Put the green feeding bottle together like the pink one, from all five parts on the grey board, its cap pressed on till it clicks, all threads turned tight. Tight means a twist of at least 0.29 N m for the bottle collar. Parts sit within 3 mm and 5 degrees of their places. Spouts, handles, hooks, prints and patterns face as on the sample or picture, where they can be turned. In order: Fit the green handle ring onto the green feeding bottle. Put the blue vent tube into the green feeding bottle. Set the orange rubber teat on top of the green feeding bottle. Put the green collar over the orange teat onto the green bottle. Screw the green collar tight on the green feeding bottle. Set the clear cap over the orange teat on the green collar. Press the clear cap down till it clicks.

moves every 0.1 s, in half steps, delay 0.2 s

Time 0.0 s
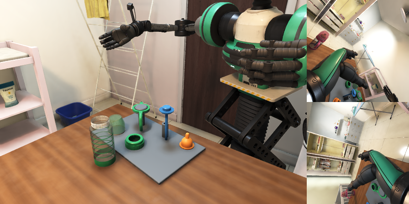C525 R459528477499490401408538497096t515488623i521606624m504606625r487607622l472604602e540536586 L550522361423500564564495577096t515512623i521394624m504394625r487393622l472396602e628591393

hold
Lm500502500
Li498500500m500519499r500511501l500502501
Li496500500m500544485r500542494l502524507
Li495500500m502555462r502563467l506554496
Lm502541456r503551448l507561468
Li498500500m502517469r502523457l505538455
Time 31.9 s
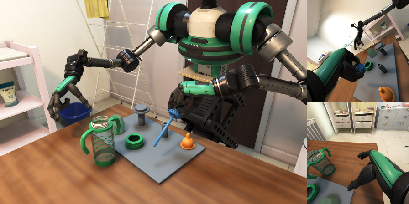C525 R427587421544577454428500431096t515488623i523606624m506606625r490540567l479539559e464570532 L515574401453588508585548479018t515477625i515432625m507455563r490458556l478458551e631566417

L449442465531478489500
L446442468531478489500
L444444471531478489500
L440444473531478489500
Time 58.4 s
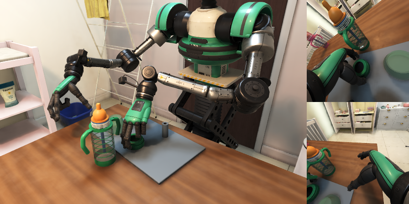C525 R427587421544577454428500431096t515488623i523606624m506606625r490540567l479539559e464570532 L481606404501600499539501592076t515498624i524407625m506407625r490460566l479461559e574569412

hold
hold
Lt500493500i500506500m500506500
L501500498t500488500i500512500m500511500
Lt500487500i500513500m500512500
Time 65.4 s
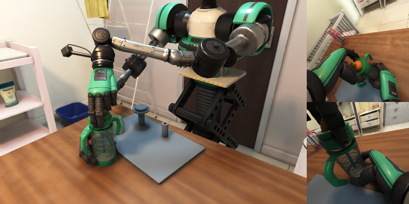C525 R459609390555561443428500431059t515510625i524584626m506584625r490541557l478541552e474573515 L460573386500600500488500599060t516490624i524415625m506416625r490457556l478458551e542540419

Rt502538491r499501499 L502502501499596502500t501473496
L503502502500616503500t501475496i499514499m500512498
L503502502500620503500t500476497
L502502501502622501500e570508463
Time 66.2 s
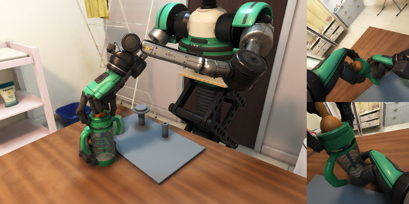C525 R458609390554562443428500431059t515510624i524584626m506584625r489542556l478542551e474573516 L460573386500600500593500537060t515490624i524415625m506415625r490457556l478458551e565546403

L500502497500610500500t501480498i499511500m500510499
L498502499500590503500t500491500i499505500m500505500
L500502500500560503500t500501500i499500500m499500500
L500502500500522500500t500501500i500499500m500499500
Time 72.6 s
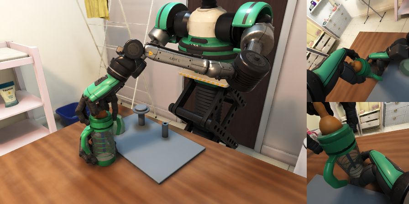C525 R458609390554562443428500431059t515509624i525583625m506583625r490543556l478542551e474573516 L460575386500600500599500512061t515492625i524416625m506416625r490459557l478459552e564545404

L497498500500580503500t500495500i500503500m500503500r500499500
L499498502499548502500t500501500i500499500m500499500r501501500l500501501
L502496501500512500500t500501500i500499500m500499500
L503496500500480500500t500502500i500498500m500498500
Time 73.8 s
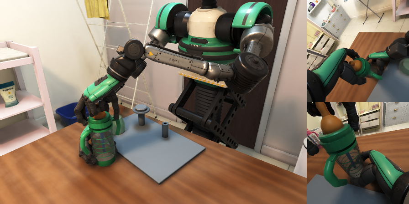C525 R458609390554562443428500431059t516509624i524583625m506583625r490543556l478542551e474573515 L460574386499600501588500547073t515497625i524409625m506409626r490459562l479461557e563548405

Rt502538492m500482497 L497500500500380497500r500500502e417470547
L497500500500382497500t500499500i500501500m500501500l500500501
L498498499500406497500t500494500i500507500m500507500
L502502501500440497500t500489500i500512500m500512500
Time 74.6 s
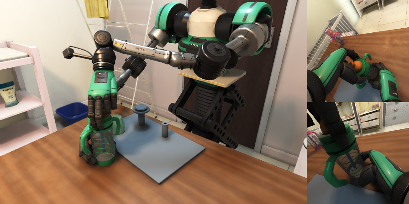C525 R458609390555562443428500431059t516509624i524583625m506583625r490543556l478542551e474572515 L460574386499600500492500600062t515494625i524417626m506417626r490460566l478461559e543542418

L504500501500614500500t500478498i499510500m500509498
L505498504500620500500t500480498m500510498r500500497l501500497
L503498502500620503500t499479498i499512499m500512498r500500497l501499498
L502498501500620503500t499480498l501499498e553502471
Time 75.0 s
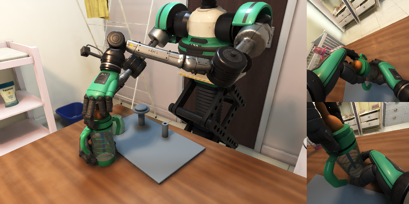C525 R458609390554562443428500431059t516509624i524583625m506583625r490543556l478542551e474573515 L460575386500600500551500586061t516491625i524416626m506415625r490460563l479461557e558546407

L503498500500620503500r500500497l500500498
L501496498500618503500l500500498
L500496497500614503500r500499497l500500498
L498498496502610501500
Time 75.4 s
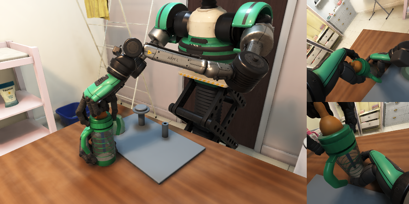C525 R458609390554562443428500431059t515509624i525583625m506583625r490543556l478542551e474573516 L460575386500600500598500521061t515491625i524416625m506416625r490460560l479460554e564546404

L498496499500594503500t500490500i500506500m500506499r500500499
L499496502500566503500t500499500i500499500m500500501r500501501l500500501
Lt500501500m500499500
L502496501500496500500t500501500i500498500m500498500r500500501
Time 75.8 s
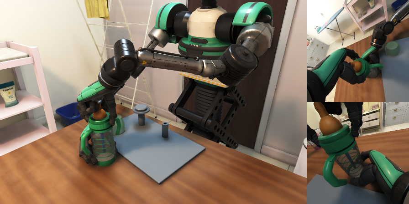C525 R458609390554562443428500431059t516509624i525583625m506583625r490543556l478542551e474573515 L460575386500600501587500451062t515492625i524416626m506415626r491460558l479460553e552539409

L503498500498460499500t500502500i500498500m500498499
L503500500500422497500t500503500i500497500m500498500
L503502502501398498500t500503500i500495500m500496500r500500502l500500502e569550473
L502500504502388501500r499500503l500500503
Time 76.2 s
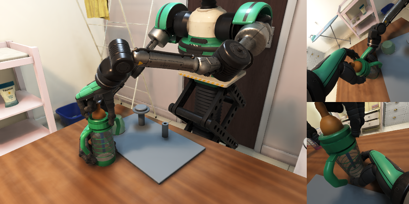C525 R458609390554562443428500431059t516509624i525583625m506583625r490543556l478542551e474573515 L460575386501600500593500463067t515494625i524413625m506412626r491460559l479460553e558543406

L499500504502384501500i500498500r500500503l500500503
L498498503502382501500m501500500r500500502l500500503
L496500502501382498500i500501500r500500502
L497500500501380498500r500500502l500500502
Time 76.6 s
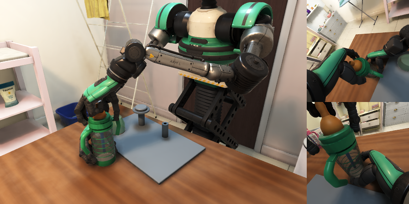C525 R458609390554562443428500431059t516509624i525583625m506583625r490543556l478542551e473573515 L461575386500600500592500538073t515496625i524409626m506409626r490460562l478460556e564548405

L497500500500380497500r500500502e424480542
L498500499500378497500r500500502
L498498499500392497500t500497500i500504500m500504500l501501501
L499500502500424497500t500491500i500509500m500510500
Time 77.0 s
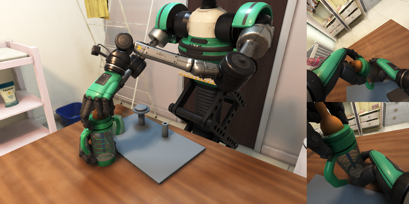C525 R458609390554562443428500431059t516509624i525583625m506583625r490543556l478542551e473573515 L460575386499600500536500593072t515497625i524409626m507409626r490460565l478460559e551545412

L502500501500456497500t500489500i500511500m500512500
Lt500499500i500512500m500512500
L502500501t501495500i499501500m500502499
Lt502485499i499503499m499503498r500499498l500500498
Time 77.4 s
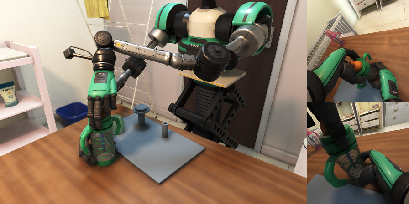C525 R458609390555562443428500431059t516509624i525583625m506583625r490543556l478542551e473573515 L460575386499600499489500599062t514493625i524416626m507416626r490460566l479461560e542542420

Lt502475498i499505499m499505498r500500497
Lt502478498i499508499m499509498l501500497
L500498500500508500500t501478498i499512499m500512498r500500497
L500498500500522500500r500500497l501499497e522502479
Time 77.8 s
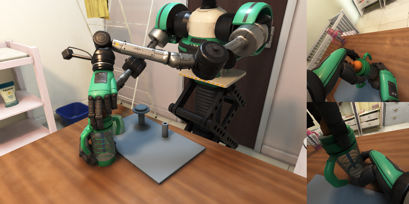C525 R458609390555562443428500431059t515509624i525583625m506583625r490543556l478542551e473573515 L460575386500600499488500599061t515492624i524415625m506415625r491460563l479461558e542542420

L503498500500556500500
L502498501502590501500r500500497l500500498
L504498501500612503500l500500498
L503498502500620503500
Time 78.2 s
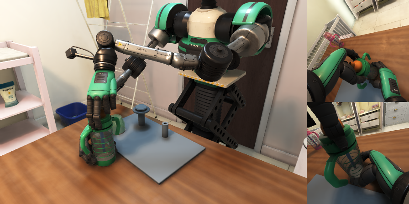C525 R458609390555562443428500431059t516509624i525583625m506583625r490543556l478542551e473573515 L460575386500600500514500599061t515492624i524416625m506416625r491460560l480460555e550545413

L503498502499622502500r499499498l500499498e572508460
L502498501499620502500
L503498500500618503500
L501498498500614503500t500481498i499511499m500511498r500499499l500499499
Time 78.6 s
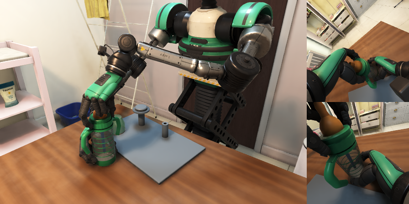C525 R458609390554562443428500431059t515509624i525583625m506583625r490543556l478542551e474572516 L460575386501600500581500558061t515492624i524416625m506416625r490460558l479460552e564547405

L500496497500592503500t500491500i500505500m500505500
L498496499500560503500t500501500i500499500m500499500r500500501l500500501
L500496500502522501500r500501501l500501501
L500496503502492501500t500501500i500498500m500498500
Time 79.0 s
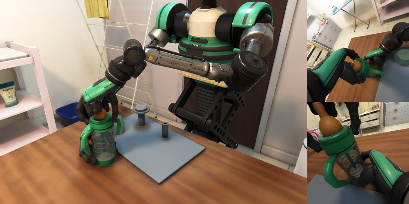C525 R458609390554562443428500431059t515509624i525583625m506583625r490543556l478542551e474572515 L460575386500600500599500489063t515493624i524415625m506415626r490459557l478459552e562545405

L502498501501452498500t500502500i500498500m500498500
L502500501501416498500t500504500i500496500m500497500
L500502503501392498500i500496500m500496500r500500502l501500502
L499500502500384500500r500499505l500500502
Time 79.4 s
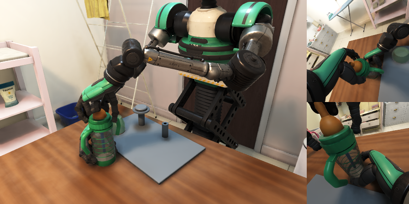C525 R458609390554562443428500431059t516509624i525583625m506583625r490543556l478542551e474572515 L460575386500600501600500507067t515494624i524412625m506412626r490460558l478460552e564547404

L497500500500382500500l501501505e458492518
L497498500500380500500r500501503l500501504
L497500500500380497500m500501500r500501503l500501504
L497498500500380497500i500502500m500500499r500500503
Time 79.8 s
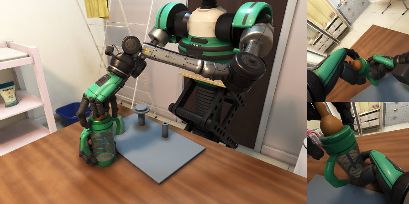C525 R458609390555562443428500431059t516509624i525583625m506583625r490543556l478542551e474573515 L460575386499600500565500576073t515497624i524409625m506409626r490459562l479461556e559546407

Ri497481498m500482496 L497500500500402497500t500494500i500507500m500506499
L499500502500434497500t500488500i500513500m500511500
L503500500500466497500i500513500m500512500r500500501
L503498500t501500500i499501500m500504500
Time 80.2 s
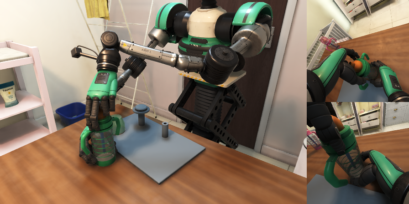C525 R458609390555562443428500431059t516509624i524583625m506583625r490543556l478542551e474573515 L460575386499600500498500600067t515495624i524414625m506412625r490460565l478461559e543542418

Lt501492500i499503500m500502499r500500499
Lt501482499i499506500m500504499r500500497l501499498
Lt501477498i499510499m500508498l501499497
L500500500500502500500t501474497i498513499m500511498r500500497
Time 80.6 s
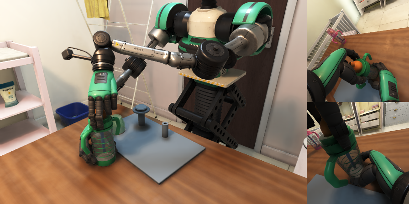C525 R458609390554562443428500431059t515509624i524583625m506583625r490543556l478542551e474573516 L460575386500600499488501599062t515493624i524416625m506416625r490460565l478461559e542541420

L500500500500512500500t502466494i498518498m500516497r500500497l501500498
L502498501500528500500t502464493i498518498m500516497l500500498e525506474
L502498501500554500500t502462492i498521497m499519496r500500497l500500498
L502498501502574501500l500500498
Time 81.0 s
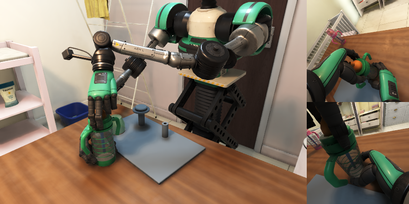C525 R458609390554562443428500431059t515509624i524583625m506583625r490543556l478542551e474573515 L460575386500600499493501600060t515491624i524417625m506416625r490460561l479460556e544542418

L503498500502586501500r500499497l500499498
L503498502500588503500
L503498502499590502500e564508461
L502496501499586502500r499499498l500499498
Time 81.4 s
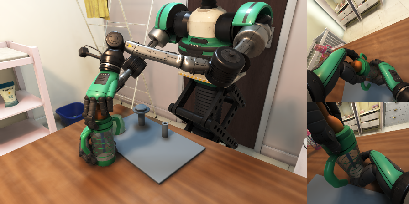C525 R458609390554562443428500431059t515509624i524583625m506583625r490543556l478542551e474573516 L460575386500600500549500587060t515491625i524417625m505416625r491459558l479460553e556546409

L502496501500568503500
L500496500502550501500
L499496502502540501500t499463492m501518496r500499499
L499496502500538500500
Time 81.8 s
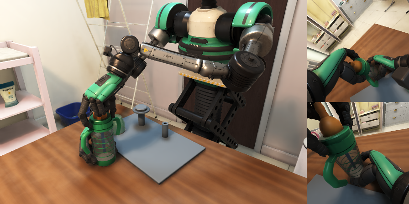C525 R458609390554562443427500431059t516509624i524583625m506583625r490543556l478542551e474573516 L460575386500600500584500555059t518491625i523416625m505416625r490458556l478459551e564547404

L502496501500538503500
L502496501500538503500t496463492i499521497r500499500
L502496501502530501500
L499496502500522500500
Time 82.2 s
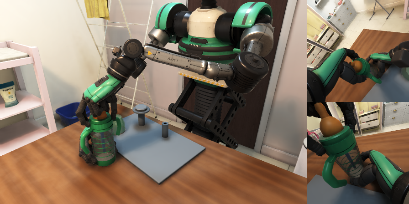C525 R458609390554561442427499432059t517508624i523582625m506582625r490543556l478542551e474573516 L460575386499600500593500536059t519491625i523416625m505417625r490457556l478459551e565547404

Rt500539491i499483498m500485497 L499496502500516500500t494463491
L500496503500516500500
L500496503500516500500t492463491i500521497
R500498500500500500500 L500498500500500500500
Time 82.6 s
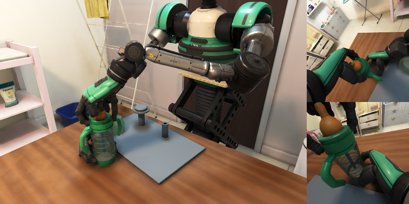C525 R458609390553562442427499432059t518508624i523582625m506582624r490543556l478542551e474573516 L460575386500600500597500524059t519491625i523416625m505417625r490457556l478459551e565547404

hold
Rt498539491
hold
Lt493463492m501518496
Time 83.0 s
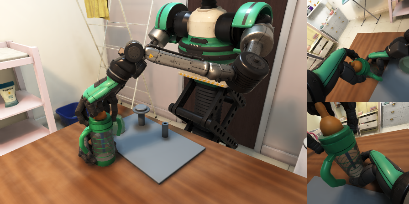C525 R458609390552562441426499433059t518508624i524582625m506582624r490543556l478542551e474573516 L460575386500600500597500524059t517491624i524416625m505416625r490457556l478459551e565547404

L502498501
Rt497539491i499484498 L502498501500496500500
L502498504500488500500t496467494i499519498m501516497
L502498504500488500500t496485499i500508500m501508499
L500498503500492500500t501500500i500499500m499500500
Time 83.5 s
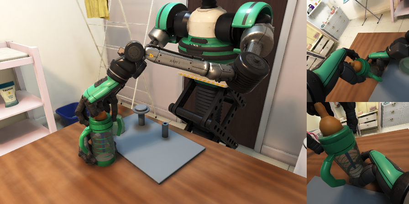C525 R458609390552562441426499433059t517508624i524582625m506582624r490543556l478542551e474573516 L460575386499600500596500529060t515491625i524417625m506416625r490457556l478459551e565547404

Lt501501500m499499500
Rt498535493i499485498m500486498 L500498500501498498500t501501500i500498500m500499500
Rt499516499i499493500m500493500 L500484500501498498500t500501500i500498500m500498500
Rt501500500i499500500m500499500 L500464500500498500500t500504500i500496500m500496500
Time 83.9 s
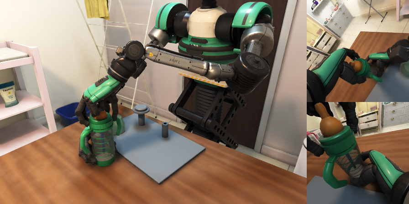C525 R458609390553562442426499432059t515509624i524582626m506583625r490543556l478542551e474573516 L460575386499600500594500533064t517493625i524414625m505414625r490457556l478459551e565547404

Rt501499500i500501500m500500499 L499448502499498502500t499509500i499490500m500490500r500500503l501502503
R502500501t500498500i500501500m500501500 L498446503502496501500m501490500r500501504l500502505
R502498501t500498500i500502500m500502500 L492452517506488505500i500496500m501495500r500502507l500501504
R500498503t500497500i500503500m500504500 L486466534511480509500t499501500r500501504l500500502
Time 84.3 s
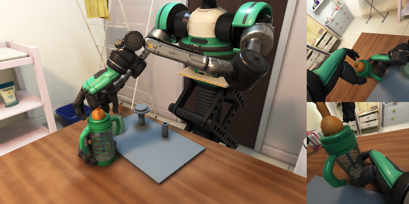C525 R458609390553562442426499432064t517506624i524584626m506584624r490543556l478542551e474573516 L460567387499600501594501535081t516501625i524405626m506405626r490457559l479460554e564544403

R491494511t499493500i500509500m500510500r500498503l501499504 L485482542511480509500t500499500i500501500m500501500r500500503l500500502
R481490521t499492500i500511500m500511501r501497504l500499503 L492494537508484506500t500499500r500500502
R471486531t499495500i500507500m500507501r500500505l501498506 L498500529506488505500
R468484534m500502500r500499503l500500503 L500502526503488505500r500500502l501500502
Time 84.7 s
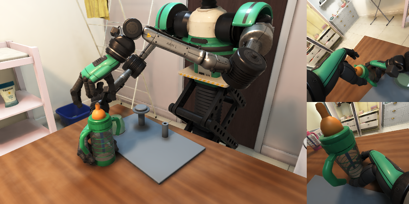C525 R456609392553562442426499432079t516499624i524593626m506594625r490541559l478541553e473573518 L457562394493600507588503547082t515502625i524405626m506404626r490458563l478460557e562544404

R464482536l500500503 L500502526505488504500r500501501
R464482536r500500502l500500502 L500502526505490504500r500501501
R465484538t500501500r500501503 L503504525506490505500r500501501l500500501e507506498
R463484540 L506506525506490505500
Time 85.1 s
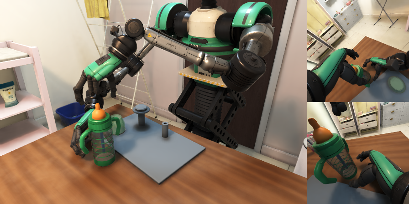C525 R449605399553562442426499432083t515497624i524595626m506596625r490540562l478540557e469572524 L457563399489599509584504554082t515502625i524405626m506404626r490459565l479461558e563546405

R456480549500498500500r500500502l501500501 L509506525506490505500
R446478559501498498500 L510506523505490504500
R439480564501498498500r500499501 L510506523505488504500
R441482563r500499501l500499501 L509508525506488505500
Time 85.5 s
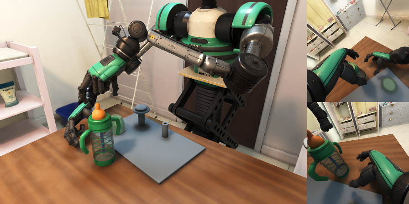C525 R441602409553562442427500432082t515498624i524595626m506596625r490541565l479540559e465571532 L458564403485598511580505560082t515502625i524405626m506404626r490460566l479461559e565548404

R451488553500498500500 L517516534509482507500
R463494540 L531526545511476511500
R479498524 L542538551514470514500
L543544549517468514500
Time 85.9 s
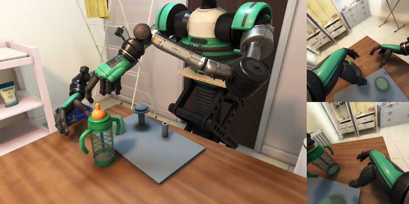C525 R430600420554562443428500431082t515498624i524595626m506596625r490540566l479539560e462569538 L462568412476596515570506571082t515502625i524405626m506404626r490460566l479461559e568553405

L539554544517466514500
L533560539517468514500e536546516
L522566533516468512500e530544521
L510566526516470512500e520542526
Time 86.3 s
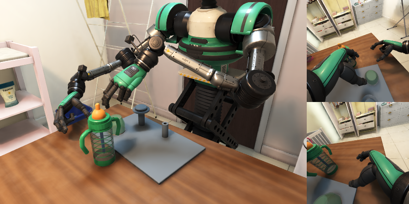C525 R429599421554562443428500431082t515498624i524595626m506596625r490540566l479539560e462569539 L469579420463591518551504586082t515502625i524405626m506405626r490460566l479461559e576564407

L498562522511476509500e509538527
L492554514506488505500e502526520
L491536508
hold
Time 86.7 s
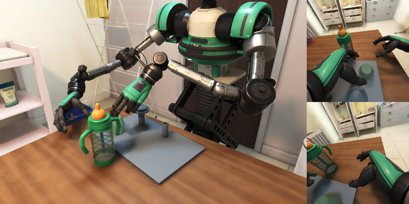C525 R429599421554562443428500431082t515498624i524595626m506596625r490540566l479539560e462569539 L468590424455588518539501592082t515502625i524405626m506405626r490460566l479461559e579571412

L499502502500500500500
hold
hold
L493516502t500497500i500503500m500504500
L486532504i500501500m500501500
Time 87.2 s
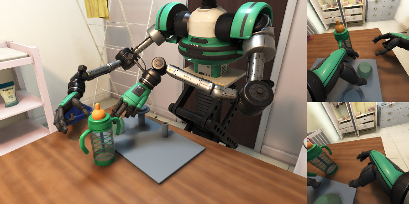C525 R429599421554562443428500431082t515498624i524595626m506596625r490540566l479539560e462569539 L468592424455587518539501592082t515502625i524405626m506405626r490460566l479461559e579572413

R500500500 L484544508500498500500t500493501i500503501m500504500r500500498l500500499
L481544508t499500500i500499500m500501500r499500500l500500501
L483542509t500497500i500502500m500503500r500500499l501500500
L487536507t500502499i500499499m500500499r500500501l501500501
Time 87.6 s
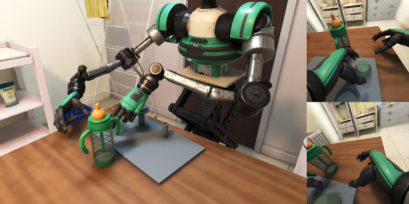C525 R429600421554562443428500431082t515498624i524595626m506596625r490540566l479539560e462569539 L465600425455587518539501592074t515497625i524407626m506408626r490460565l478461559e577574416

L492520504t500500499i500499500m500501500
Lt500502500i500500499m500499500
L500500500i500501500
Lt500496500i500502500m500503500
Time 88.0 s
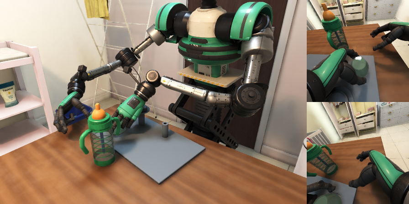C525 R429599421554562443428500431082t515498624i524595626m506596625r490540566l479539560e462569539 L463605426455587518539501592075t515498624i524408625m506409625r490460566l479461560e576576418

Lt500490500i500506500m500509500
L500500500t500489500i500512500m500512500
Lt500489500i500512500m500512500
Lt500501500i500507500m500501500
Lt500495500i500499500m500501499l500500499
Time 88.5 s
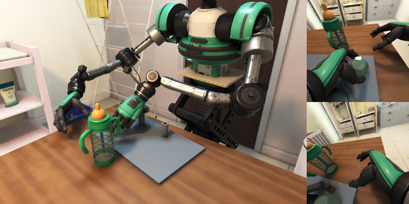C525 R429599421554562443428500431082t515498624i524595626m506596625r490540566l479539560e462569539 L463605426455587518539501592062t515492625i524415625m506415626r490460566l479461560e576576418

Lt500489500i499500500m500502499r500500497l500500497
Lt500485499i499502500m500504499
Lt500488499i500504500m500505499r500500497
Lt500488499i500506500m500507499r500500497l501500498
